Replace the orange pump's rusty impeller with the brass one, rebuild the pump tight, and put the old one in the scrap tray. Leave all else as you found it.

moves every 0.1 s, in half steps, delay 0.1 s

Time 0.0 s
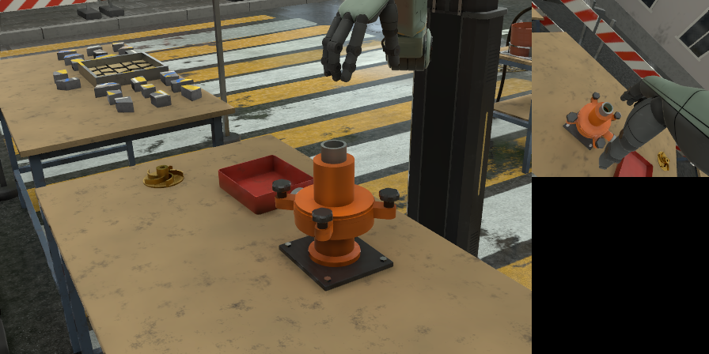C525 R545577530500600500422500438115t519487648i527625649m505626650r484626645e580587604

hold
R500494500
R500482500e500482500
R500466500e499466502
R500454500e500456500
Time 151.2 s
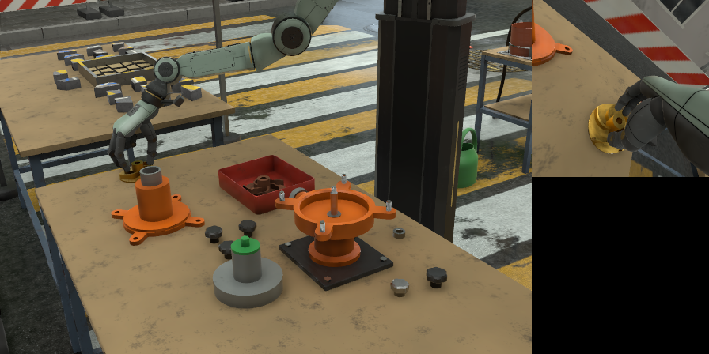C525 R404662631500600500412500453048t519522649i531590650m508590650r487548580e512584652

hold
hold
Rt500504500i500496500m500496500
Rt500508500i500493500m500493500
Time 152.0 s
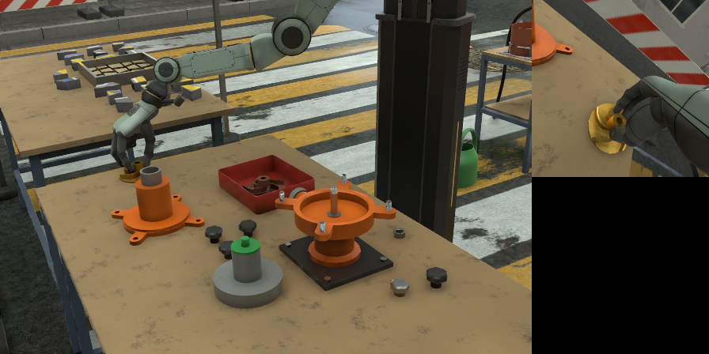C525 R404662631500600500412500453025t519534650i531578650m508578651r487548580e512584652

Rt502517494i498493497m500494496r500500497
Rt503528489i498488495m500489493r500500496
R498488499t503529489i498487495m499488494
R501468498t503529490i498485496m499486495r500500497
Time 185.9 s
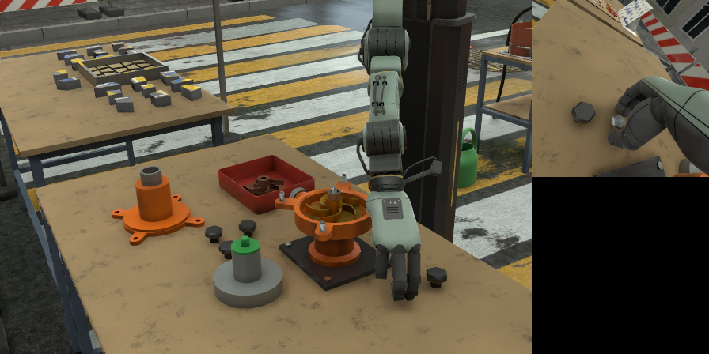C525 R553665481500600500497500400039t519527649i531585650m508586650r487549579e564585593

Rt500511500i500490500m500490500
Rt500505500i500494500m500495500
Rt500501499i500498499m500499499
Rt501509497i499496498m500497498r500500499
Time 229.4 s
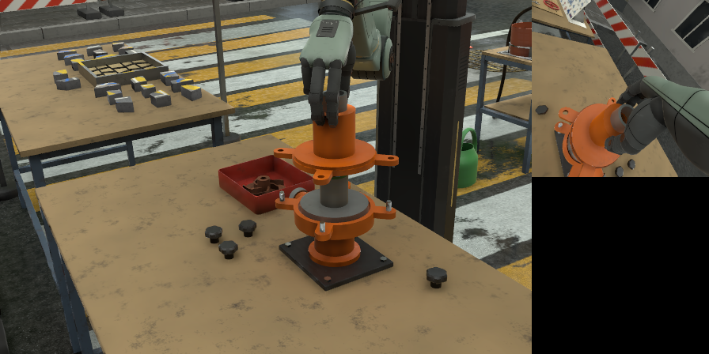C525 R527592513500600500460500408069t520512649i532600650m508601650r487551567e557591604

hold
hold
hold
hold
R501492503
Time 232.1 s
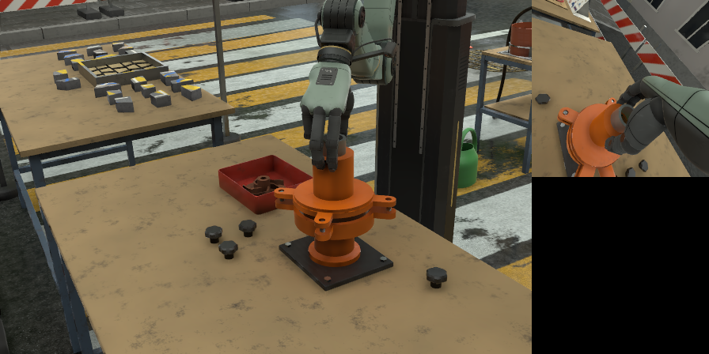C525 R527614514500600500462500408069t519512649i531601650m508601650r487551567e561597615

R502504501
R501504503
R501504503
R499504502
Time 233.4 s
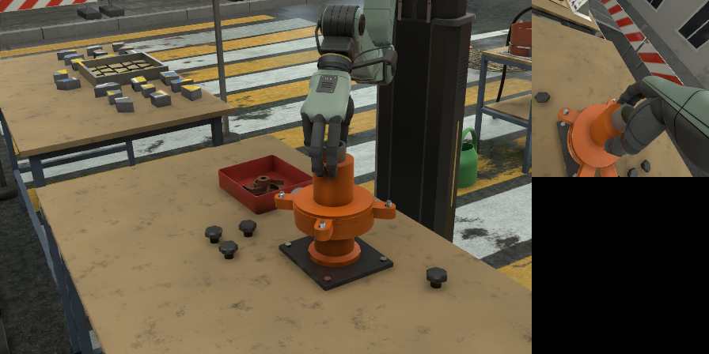C525 R527617514500600500462500408074t520509649i531603650m508603650r487551567e561598616

Rt500493500i500507500m500506500r500499503
Rt500491500i500510500m500511500r500497507
R500488500t500491500i500510500m500511500r500497508
R500472500t500493500i500507500r500498507
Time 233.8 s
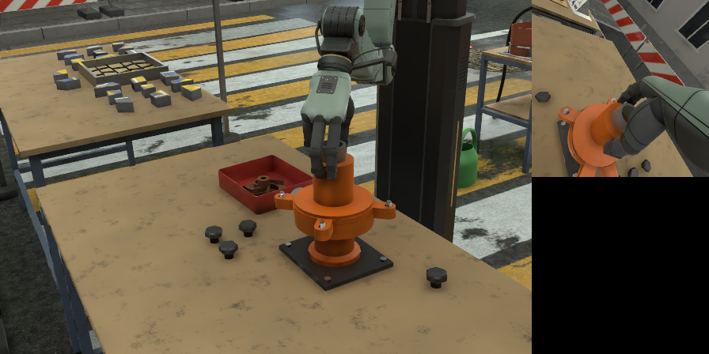C525 R527617514500600500462500408090t519502649i531612650m508611650r487549572e561598616

R500452500t500496500i500503500m500502500r500500505
R500436500t500499500i500499500m500499500r500500504
R500434500
R500444500
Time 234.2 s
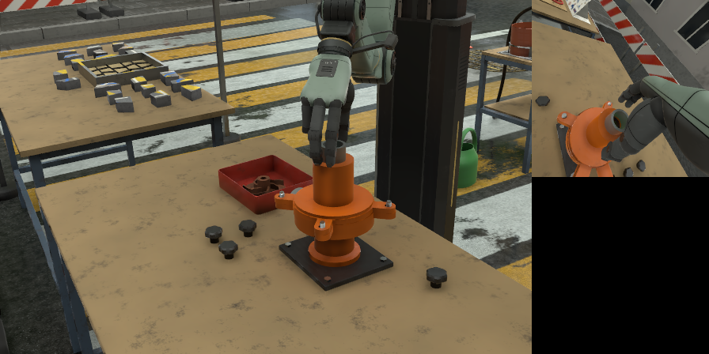C525 R527608514500600500462499408100t519497649i531616650m508616650r487548578e560596613

R500462500
R500484500
hold
hold
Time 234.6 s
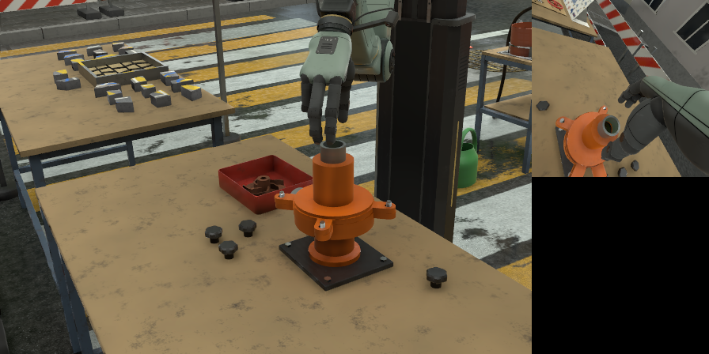C525 R527600514500600500462500408098t519497649i531615650m508615650r487548579e558594609

hold
hold
R499500497
R499502497
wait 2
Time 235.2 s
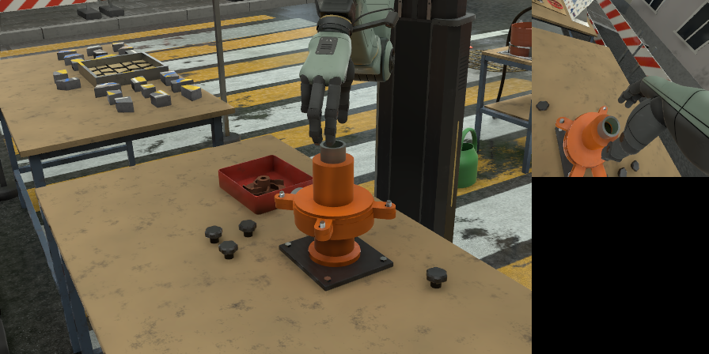C525 R527600514500600500462500408098t519497649i531615650m508615650r487548579e558594608

hold
Ri499501500m500498500
Rt500497500i496504500m499480495
Rt500493499i492507499m498456479
Rt500491499i492508499m499444453
Rt501493499i493506499m501461448
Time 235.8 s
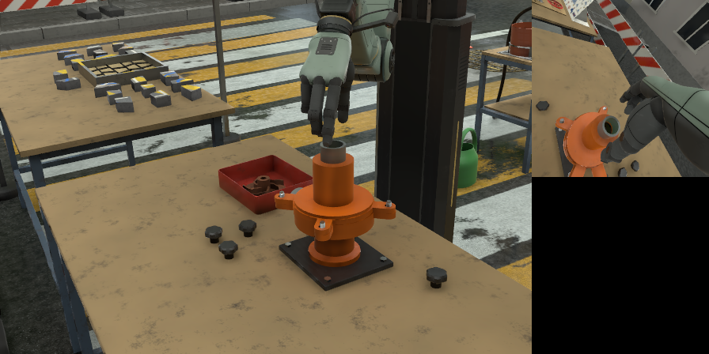C525 R527600514500600500462500408086t519491648i524622649m506570628r487548579e558594608

Ri496503499m502483463
hold
Rm500499495
Ri500499500
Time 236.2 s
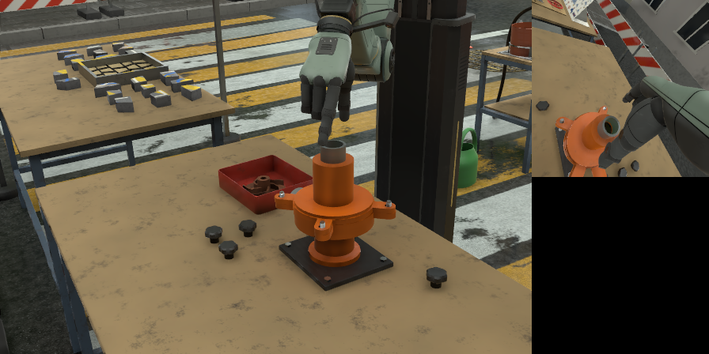C525 R527600514500600500462500408082t520487648i520624649m508553591r487548579e558594608

R489504504t500503501i500496501m500500499
R473512509t500506501i500494501
R451524518500502500500t499510501i499494500
R431534526500504500500t499511500i499494499
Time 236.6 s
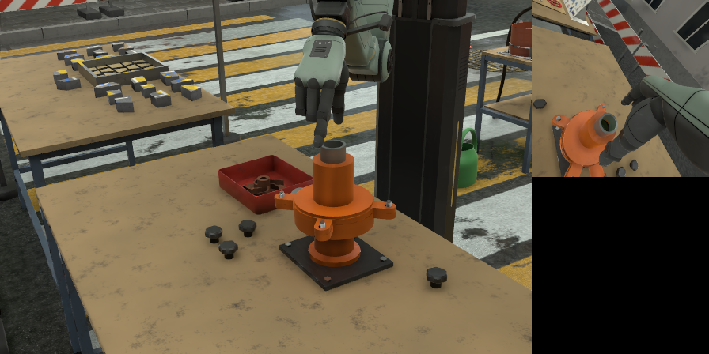C525 R521603516500600500461500408069t520494649i520612652m508553590r487548579e556594610

R419540529500506500500t500511500
R411544532500508500500t500510500
R410546534500508500500t500510500i500497499
R411546532499506502500t500511500i500494500
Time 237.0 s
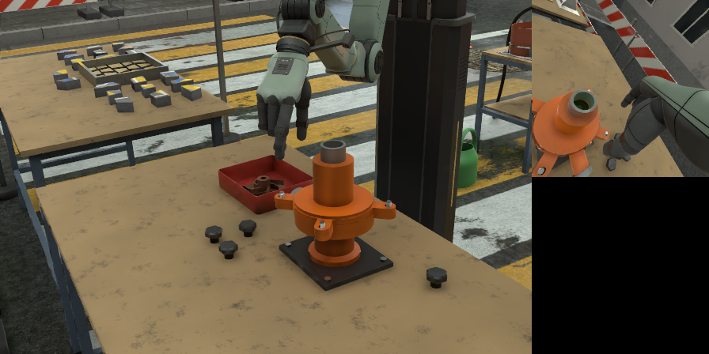C525 R502612523500600500457500410054t520507649i519609650m508553590r487548579e551595616

R409544531499506502500t500510500i500491500
R408544533499508502500t500510500i500490500
R409546531499508502500t500508500i500490500
R413550531499508502500t500502500i500491500
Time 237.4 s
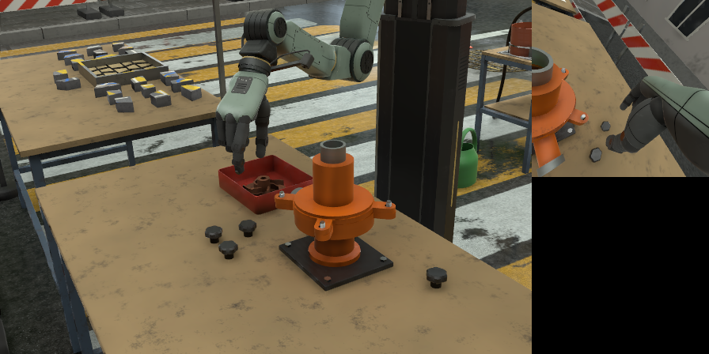C525 R482622530500600500452500412036t519519649i519597650m508553590r487548579e545595619

R418556531499508502500t500502500i500496500
R424562527499508502500t500500499i500498500
R438566521t500509499i501491499m500500498r500501498
R454566516501504503500t500501500i500498500m499500500r500501500
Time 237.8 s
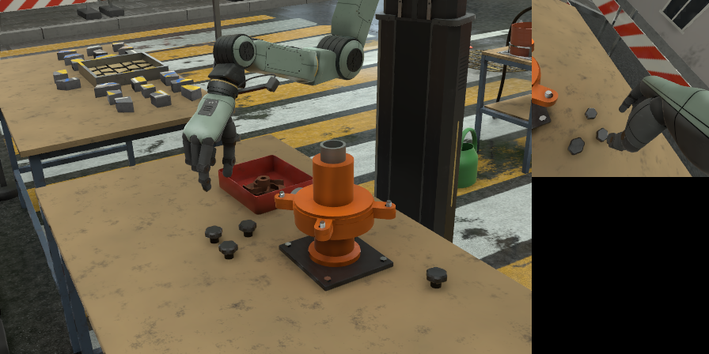C525 R465636536500600500448500415030t519522648i519591650m508553589r487548579e539594621

R473558509501504503500t500504500i500495499m499500500
R487544505t500497500i500503500m500500501r500500501
R497526501499502502500
R500510500
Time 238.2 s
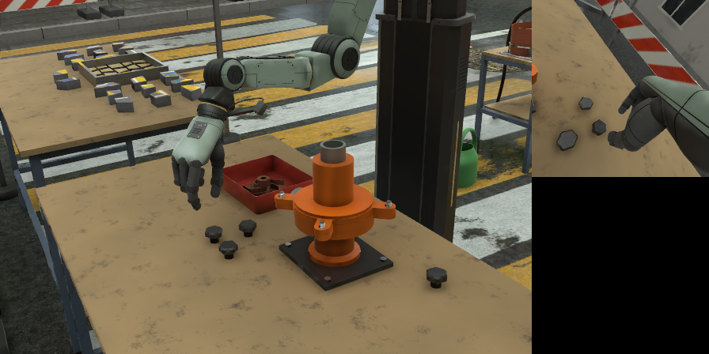C525 R461646537500600500446500416029t519523648i520589650m508552589r487549579e538593622

R503502499500500500500
hold
R500500500
R500500500
R501502498
R506514496
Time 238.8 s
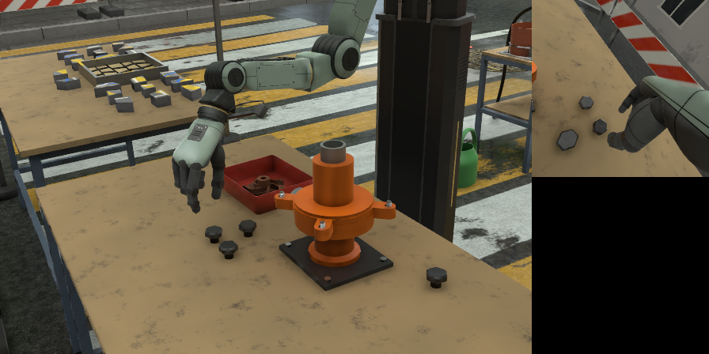C525 R461646537500600500446500416030t519522648i520590650m508552589r487549579e538594622

R510528494
R512542493500502500500
R512552493
R509554495
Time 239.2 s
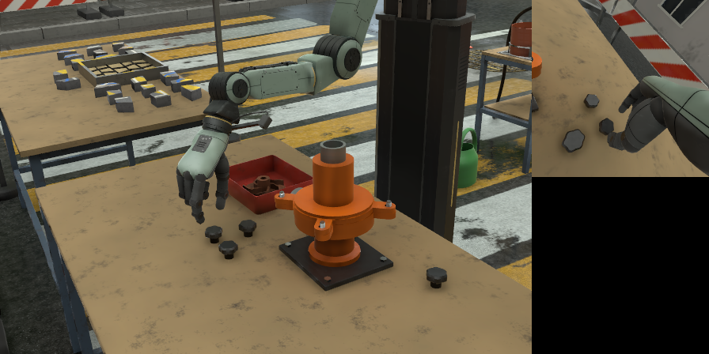C525 R464655536500600500445500416030t519522648i520590650m508552589r487549579e540594622

R503546499
R500534500
R500524500
hold
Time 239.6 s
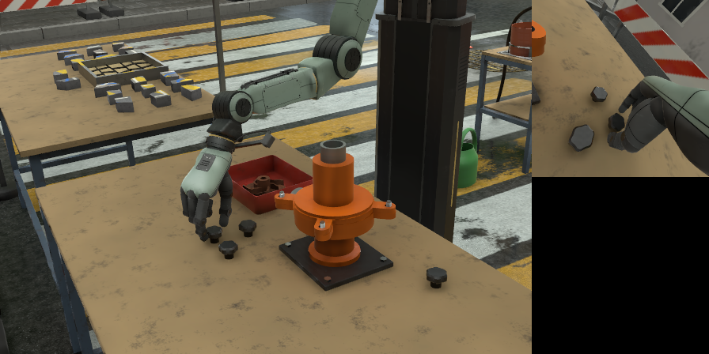C525 R464663535500600500445500416030t519522648i520590650m508552589r487549579e539594621

R500502500
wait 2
Rt500502500i499498500
Rt500506500i500495500
Rt500509500i500492500
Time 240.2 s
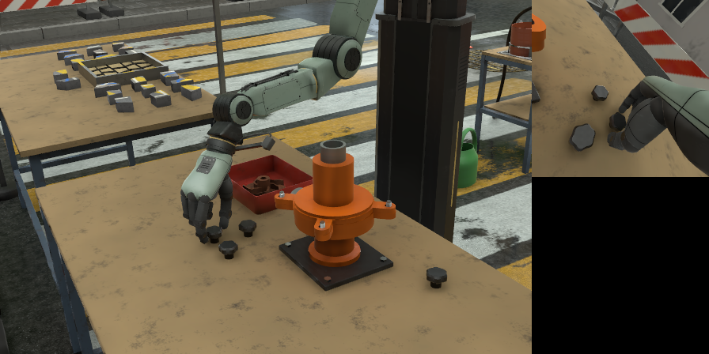C525 R464664535500600500445500416027t519524648i520589650m508552589r487549579e539594621

Rt500510500i501490500
Rt500502500i500497500
Rt501507499i501491498m500500497r500500497
Rt501515496i502484495m500500496
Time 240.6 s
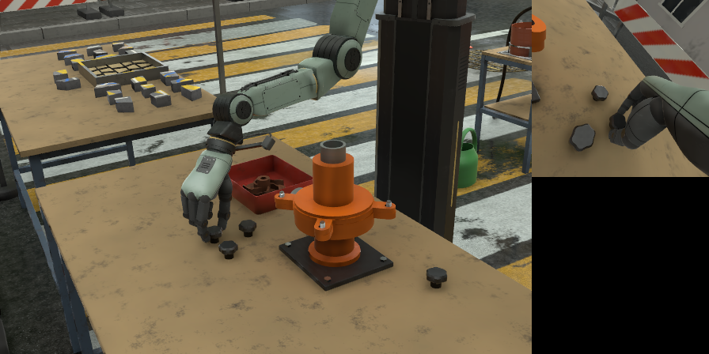C525 R464664535500600500445500416021t519528649i520584650m508552589r487549579e539594621

Rt501517496i502483496r500500496
R500496500t502520495i503482495m500500496r500500497
R502482501500498500500i503482496m500500496r500500497
R503462499500494500500m500500496r500500497
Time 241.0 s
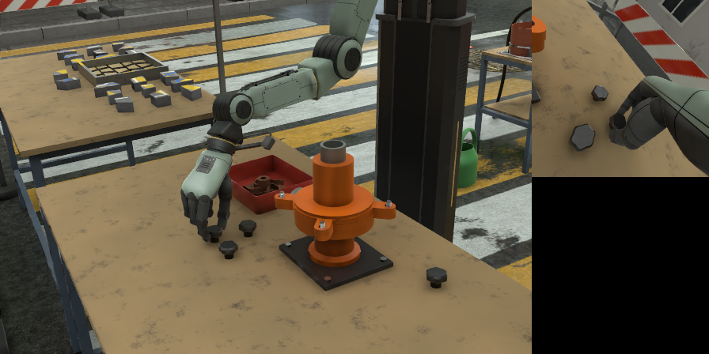C525 R464662535500600500446500416019t519530648i521582650m508553583r487549574e540594621

R509444495500478500500m500500496r500501497
R517432493500462500500
R530426488500448500500m500500496r500501497
R544426484501438498500
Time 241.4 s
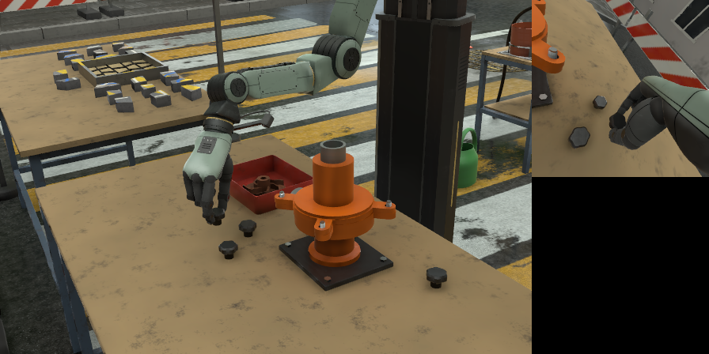C525 R467650534499600500464499407019t519530648i521583650m508553579r487550571e539594622

R554430480501432498500m500501497r500501497
R561434476501428498500
R569442474501428498500
R571446473501428498500
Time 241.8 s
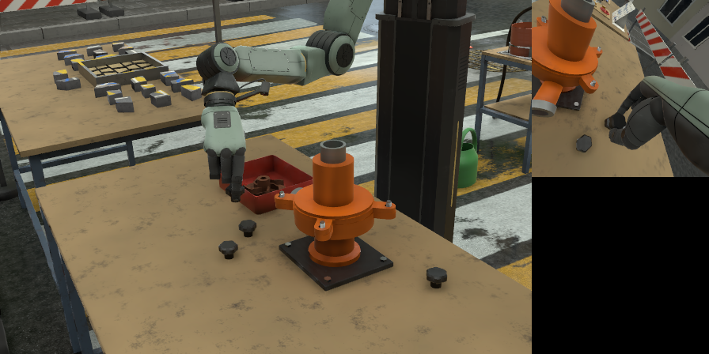C525 R482634529499600499521500402019t519530648i521583650m508554576r487551568e533589616

R571450473501430498500
R571456473502436496500
R565470476502448496500
R552484481501462498500
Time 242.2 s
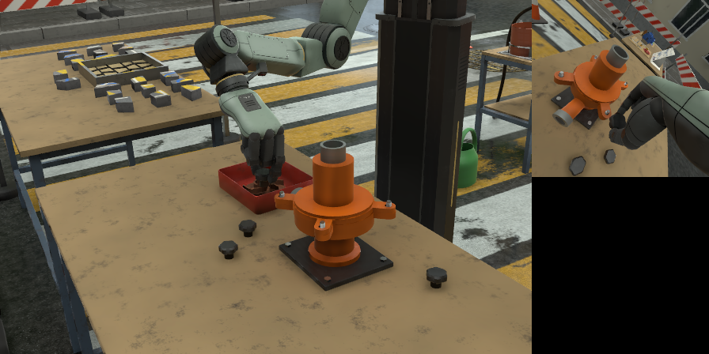C525 R497625523499600499563500423019t519530648i521583650m508554576r487551568e531582606

R536502486501474498500
R520514492501484498500
R508512497
hold
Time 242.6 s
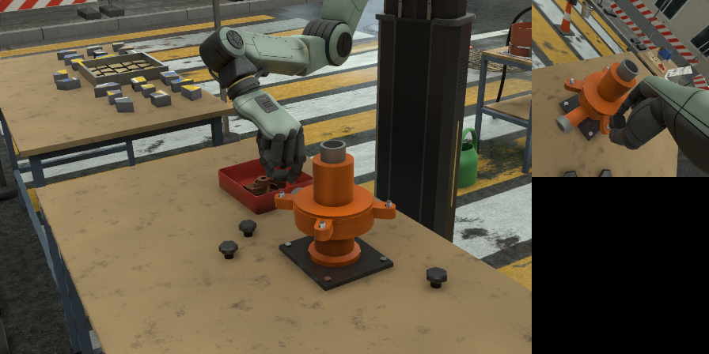C525 R502626521500600500573500432019t519530648i521583650m508554576r487551568e531581603

hold
hold
R500502500
R498506499
R498508499t503519495i502482495r500501499
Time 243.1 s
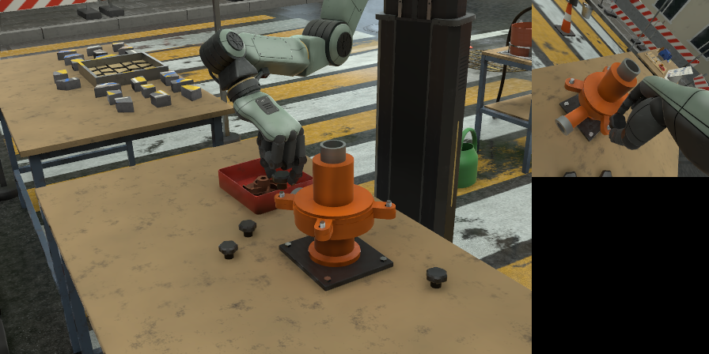C525 R502627521500600500573500432019t519530648i521583650m508554576r487551568e531581603

R500508500
R502508501
R502508501
R500508500
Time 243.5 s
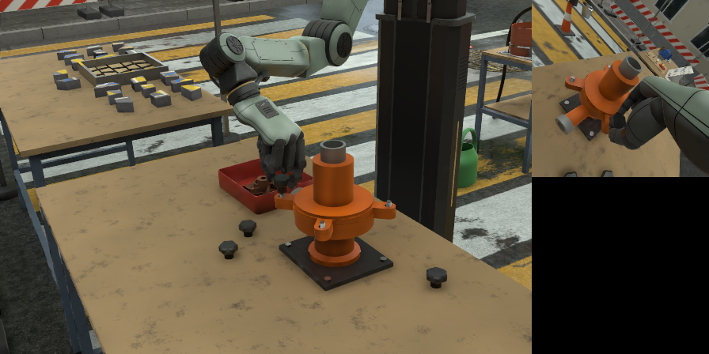C525 R502629521500600500573500432019t520530648i520583650m508554576r487552567e532581603

R500508500
R500506500500516500500
R500502500500540500500
R502502501500560500500
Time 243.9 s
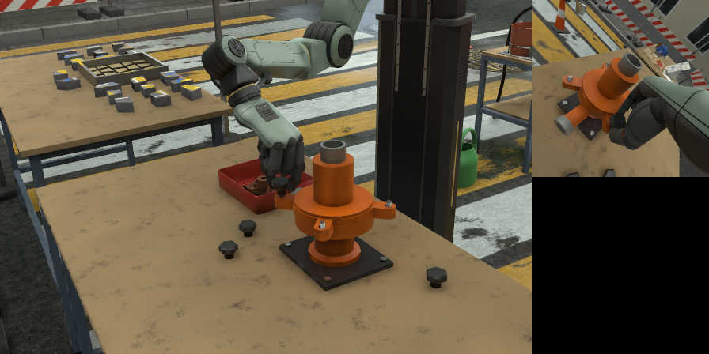C525 R502630521500600500563500422019t520530648i520582650m508554576r487552567e534584606

R502502501500572500500
R502502501498578499500
R502502501497576501500
R502502501499574502500
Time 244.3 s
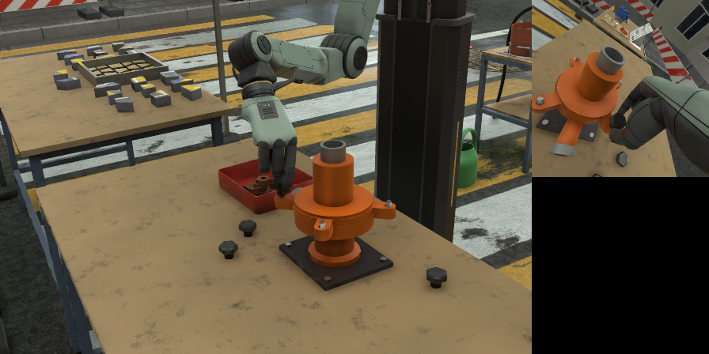C525 R502630521500600500512500401019t519530648i520583650m508554576r487552567e545594616

R500502500500572500500
R500502500500570500500
R502500501499568502500
R502500501499564502500
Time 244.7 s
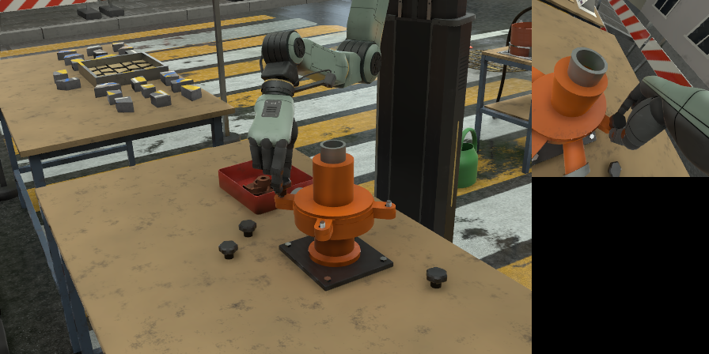C525 R502630521500600500460500408019t520530648i520583650m508554576r487552567e554598620

R500500500500562500500
R500498500502542501500
R500494500
R500490500
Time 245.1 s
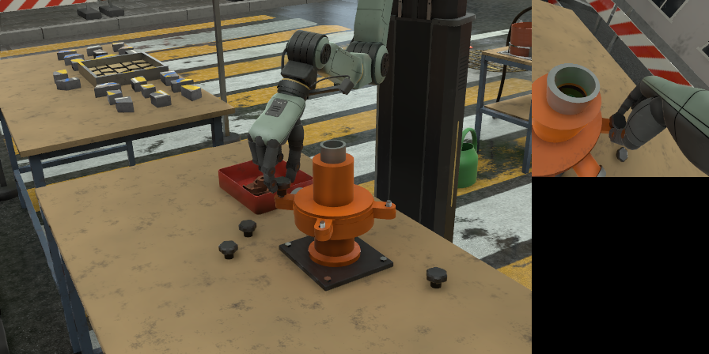C525 R502630521500600500435500424019t520530648i520583650m508554576r487552567e557598619

R500486500
R501498503
R502500501
hold
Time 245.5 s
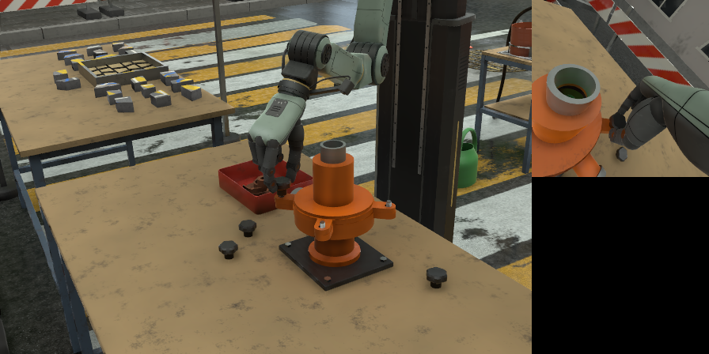C525 R502630521500600500435500424019t520530648i520583650m508554576r487552567e557598620

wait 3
Rt502514497i502486497
Rt501505499i501495499
Rt500499500i500501500
hold
Rt500499500
Rt500499500i500500499
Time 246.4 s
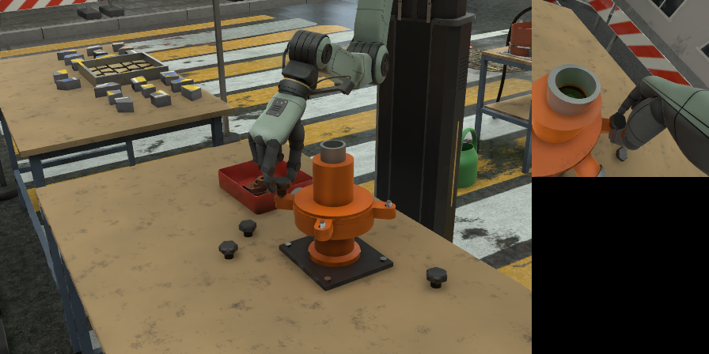C525 R502630521500600500435500424022t519528648i520585650m508554576r487552567e557598620

Rt500497500i500502500
Rt500494500i500506500m500499504r500498504
Rm500499508r500497507
Ri500503500m500498509r500497509
R499500506m500500507r500499507
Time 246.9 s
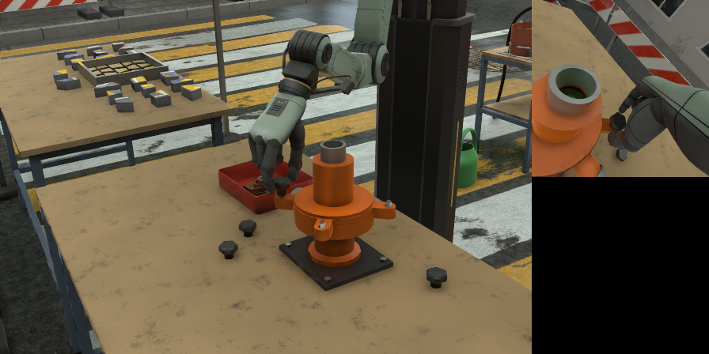C525 R502630521500600500435500424029t519523648i520591650m508552582r487549572e557598619

R499498533m500500506r500500505
R500498558498502499500r500500503
R511500559r500500502
R527500545i500494500
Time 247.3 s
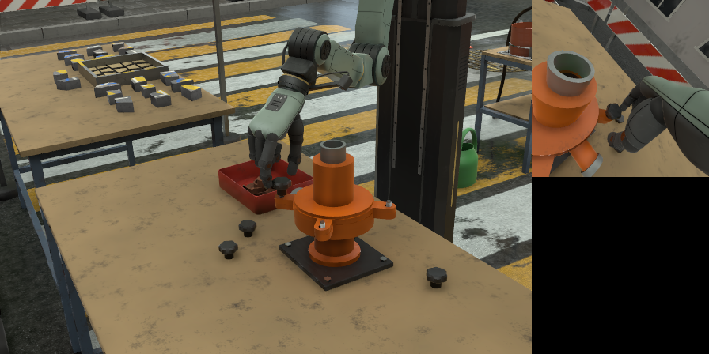C525 R502629530500600499434499425033t519522648i519596650m508552589r487548579e560601627

R544502519i501492500
R552502494i501493500
R550502467
R536504449i501501500
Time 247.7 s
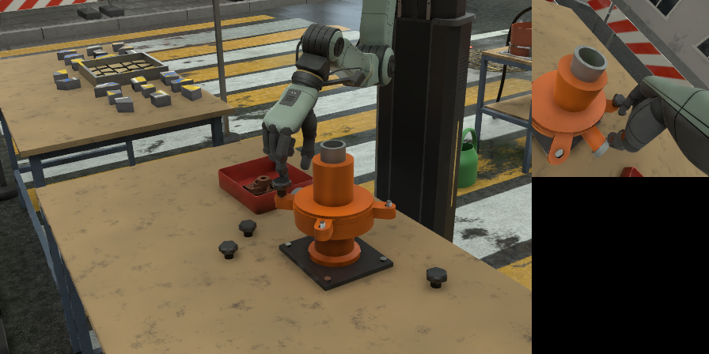C525 R511629532500600499433499425027t519522648i520584649m508552589r487549579e563602630

R508504448i500505500
R481502457i500506500
R460500478i499507501
R448500501i498509501
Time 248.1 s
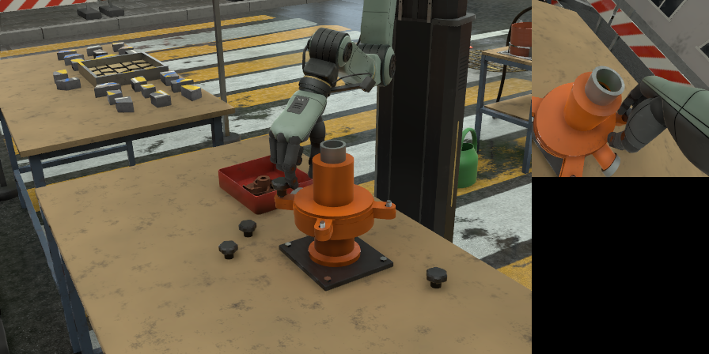C525 R511630523500600500434500425027t519522648i521585649m508552589r487549579e562600624

R448500528i497509501
R457502552i497503500
R483502556i498494500
R515502547i499492500
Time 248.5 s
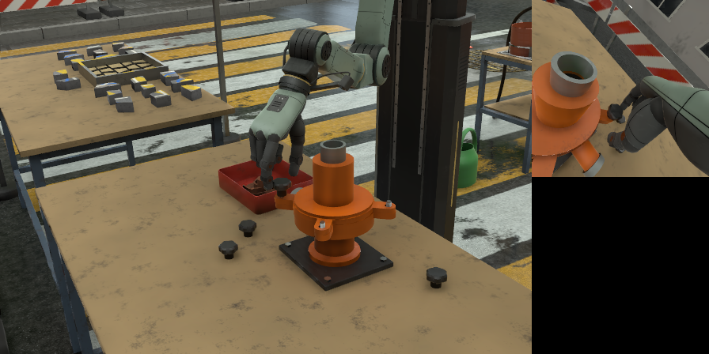C525 R502630530500600499434500425033t519522648i519598650m508552589r487549579e559601627

R539500521i500493499
R550502498i500494499
R549502473i501495499
R542502451
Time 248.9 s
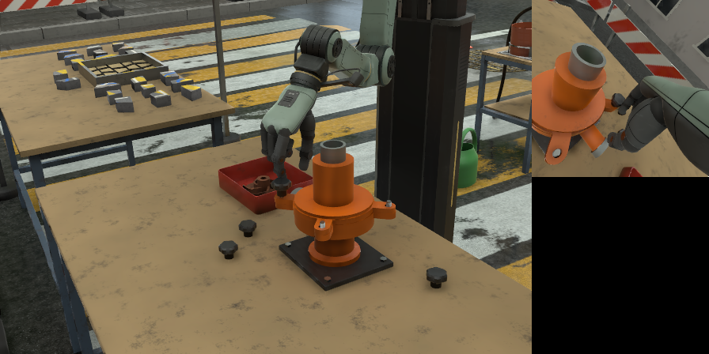C525 R511630532500600499433499426027t519522648i520585649m508552589r487549579e563602630

R518502444i499505501
R491504451i499507501
R462502473i499508501
R449500495i499507501
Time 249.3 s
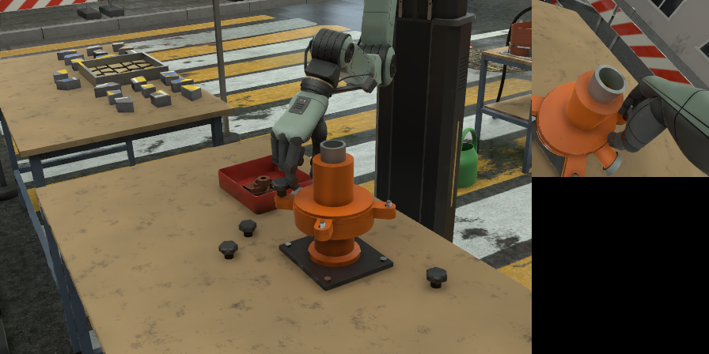C525 R511630522500600500434500424028t519522648i521586649m508552589r487549579e561600623

R447498521i498508501
R451502545i497503500
R475502555i497495500
R506500552i499492500
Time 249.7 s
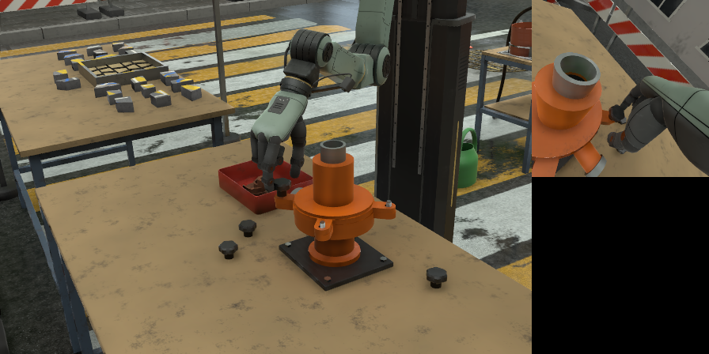C525 R502630529500600499434500425034t519522648i518598650m508552589r487549579e559601626

R532500529i500492500
R546502507i501494499
R550502480i501493499
R548502457
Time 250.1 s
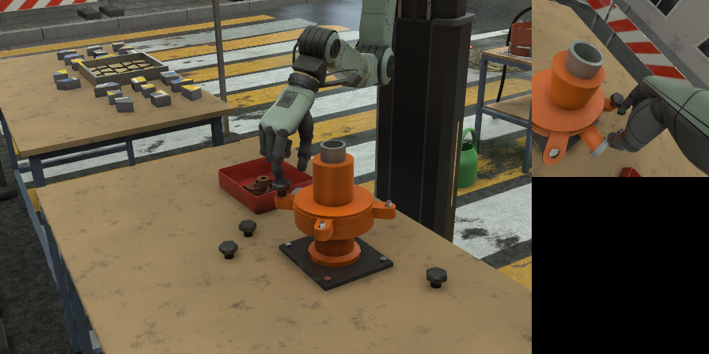C525 R510630533500600499433499426028t519522648i520586649m508552589r487549579e563603631

R525502445
R497504447i499506501
R470502465i499507501
R453500488i499508501
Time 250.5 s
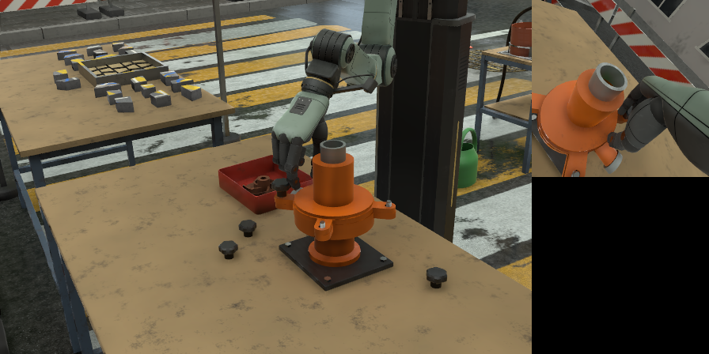C525 R513631524500600500434500425028t519522648i520586650m508552589r487549579e562601625

R446500514i499508500
R446502538i497507500
R465502554
R489500555i498492500
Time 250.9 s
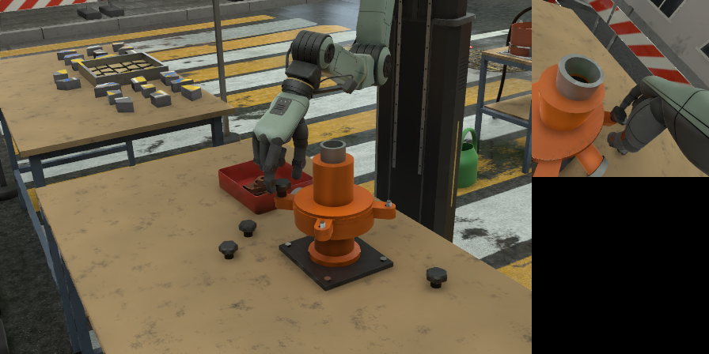C525 R502631528500600499434500425034t519522648i519599650m508552589r487549579e559601626

R498498537i499491500
R490500520i500494500
R489500508i501497500
hold
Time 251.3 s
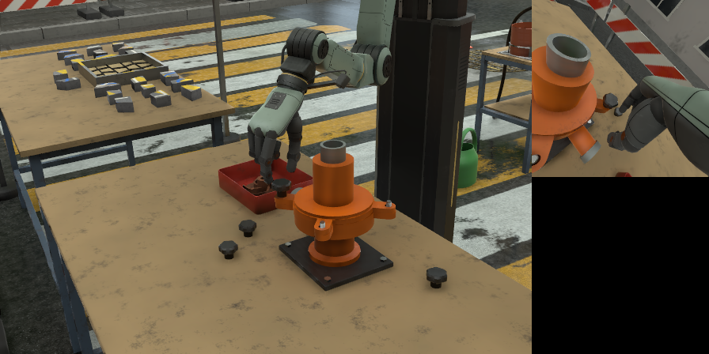C525 R501630534500600499434500425030t519522648i519591650m508552589r487549579e560602629

R497500501
hold
R506498501
R535500510
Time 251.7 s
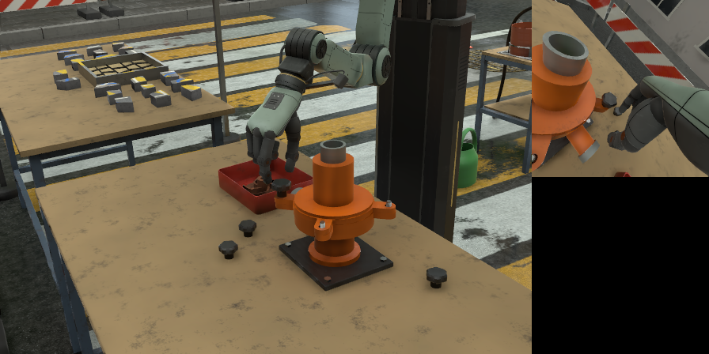C525 R501630534500600499434500425030t519522648i520591650m508552589r487549579e560602629

R563500517502498501500
R556500490
R535500452
R513500437
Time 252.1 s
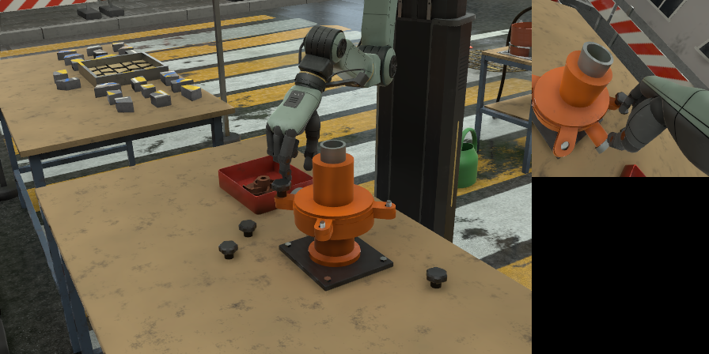C525 R511630534499600500435499424029t519522648i520589650m508552589r487549579e564603632

R501502438i500505500
R475504443i499510501
R453502455i498513501
R453500499i498510501
